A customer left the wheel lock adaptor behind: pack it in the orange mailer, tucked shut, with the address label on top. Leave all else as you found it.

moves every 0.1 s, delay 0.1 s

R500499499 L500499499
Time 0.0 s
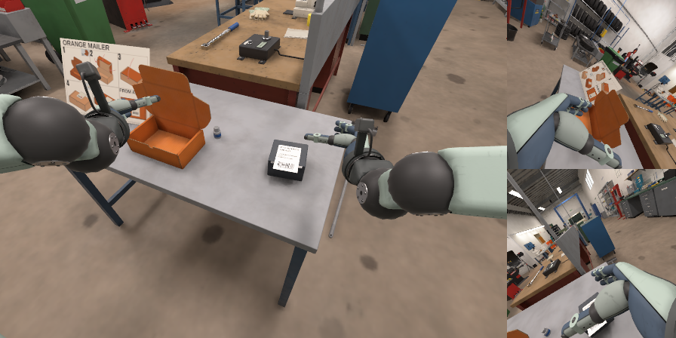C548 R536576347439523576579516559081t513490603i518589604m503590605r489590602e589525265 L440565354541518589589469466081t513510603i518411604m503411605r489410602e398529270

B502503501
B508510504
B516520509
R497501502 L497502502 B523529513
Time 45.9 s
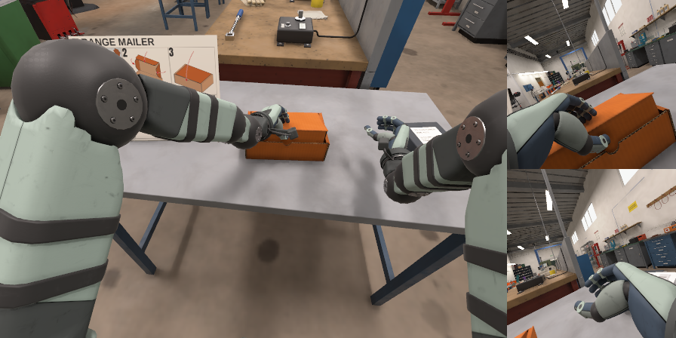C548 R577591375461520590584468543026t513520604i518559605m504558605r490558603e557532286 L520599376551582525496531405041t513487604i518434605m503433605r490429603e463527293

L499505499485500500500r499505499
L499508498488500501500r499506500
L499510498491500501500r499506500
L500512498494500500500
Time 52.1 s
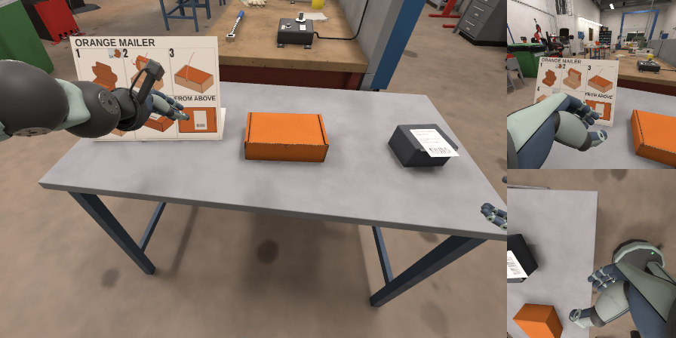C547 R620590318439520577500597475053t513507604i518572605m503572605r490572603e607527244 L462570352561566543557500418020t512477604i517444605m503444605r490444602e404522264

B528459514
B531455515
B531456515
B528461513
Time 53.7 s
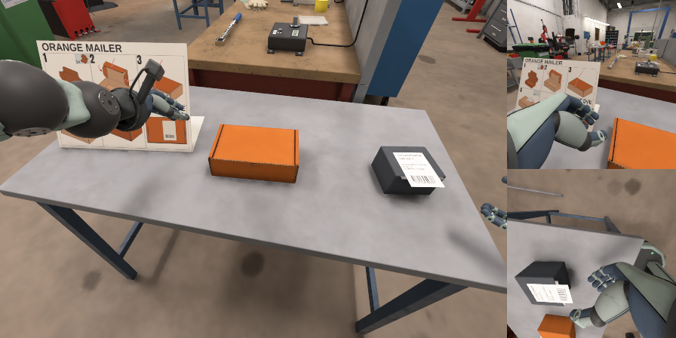C548 R619591317439520577499597474053t513507604i518572605m503572605r490572603e605526243 L461570352561567543557500418020t512477604i517444605m503444605r490444602e402522262

R492509507500499500500t500503500i500498500m500498500r500498500
R484519515500498500500t500506500i500495500m500495500r500496500
R479523519i500495500r500496500
R478521521500499500500t500505500i500495500m500495500r500495500
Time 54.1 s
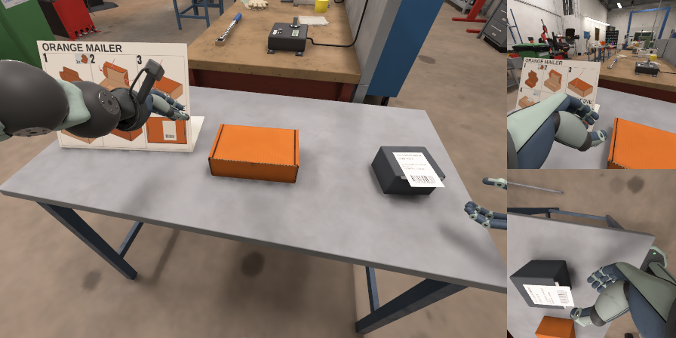C548 R614598323437520575499597474044t513511604i518568605m503568605r490569603e604528249 L461570352561567543557500418020t512477604i517444605m503444605r490444602e402522262

R479515520500499499500t500504500i500495500m500495500r500495500
R482509519t500504500i500495500r500495500
R484505516t500504500i500495500m500496500r500494500
R487503513500500500500t500504500i500495500m500496500r500494500
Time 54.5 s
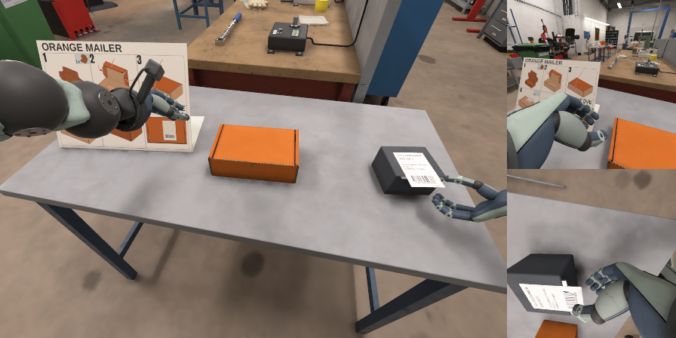C548 R605604332436520575500597474034t513516604i518562605m503563605r490563603e602530256 L461570352561567543557500418020t512477604i517444605m503444605r490444602e402522262

R493501508t500504500i500495500m500496500r500494500
R498500502t500504500i500495500m500496500r500494500
Rt500504500i500495500m500496500r500494500
Rt500504500i500495500m500496500r500494499
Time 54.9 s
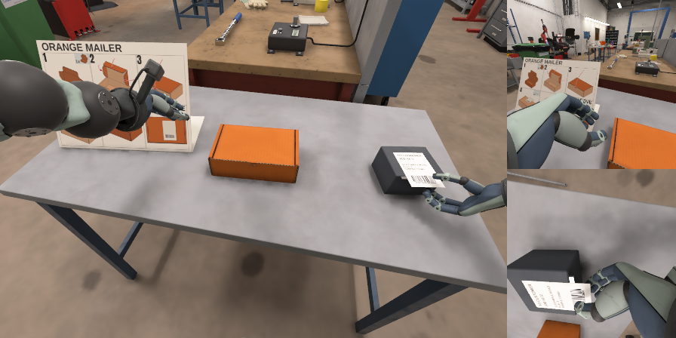C548 R604604334436520574500597474024t513520604i518556605m503558605r490555603e601530258 L461570352561567543557500418020t512477604i517444605m503444605r490444602e402522262

Rt500504500i500495500m500496500r500494499
Rt500504500i500495500m500496500r500494500
Rt500504500i500495500m500496500
Rt499504500i500494500m500496500r500495500
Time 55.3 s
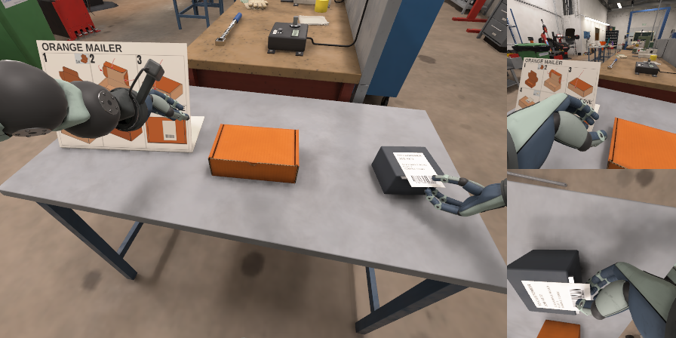C548 R604604334436520574500597474014t513525604i518550606m503553605r490548602e601530258 L461570352561567543557500418020t512477604i517444605m503444605r490444602e402522262

R499499499t499505500i500494500m500496500r500495500
Rt500505500i500494500m500496500r500495500
Rt500505500i500495499m500496500
Rt500505500m500495500
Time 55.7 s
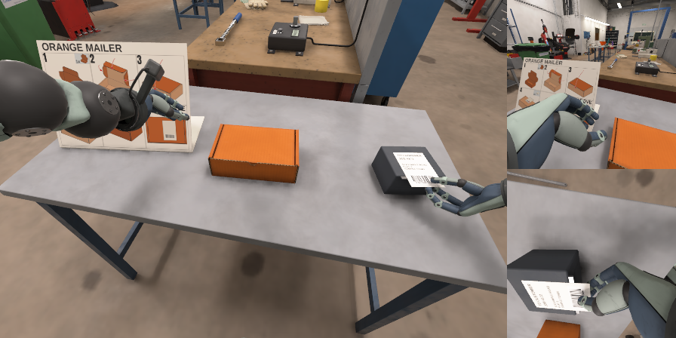C548 R604604334436520574500597474003t513530605i518543606m503548605r490543602e601530258 L461570352561567543557500418020t512477604i517444605m503444605r490444602e402522262

Rt500505500m500495500
Rm500495500
Rt501505498i500498499m500500499r500497500
Rt501509496i499495498m500499498
